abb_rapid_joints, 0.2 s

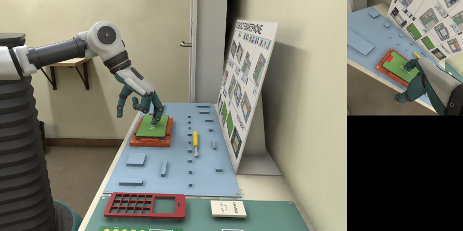R joints 4 38 100 24 -78 32, 433 -450 871, -15 7 -99, 89 -43 -16, 80, tips 16 -1 124, 24 95 125, 6 95 125, -10 41 66, -21 39 59. Torso joints 398. Base. Camera 243 -1160 1132, 36 87 -34, 92 -39 0
MoveAbsJ [3.8,37.8,100.2,23.9,-77.7,32.1], vmax, fine, tool0;
g_MoveTo 80.4;
Set_thumb [15.5,-0.6,124.4];
Set_index [24.1,94.7,125.0];
Set_middle [6.4,94.8,124.9];
Set_ring [-9.8,40.6,65.8];
Set_little [-21.2,39.4,59.4];
Set_torso [398.5];
Set_base [0.0,0.0,0.0];

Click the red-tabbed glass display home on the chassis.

MoveAbsJ [3.9,37.2,99.7,23.4,-77.7,31.7], vmax, fine, tool0;
Set_index [24.1,94.6,125.0];
Set_middle [6.3,95.0,124.9];
Set_ring [-9.9,40.6,65.9];
Set_little [-21.7,39.3,59.4];
Set_base [0.2,-0.1,0.0];
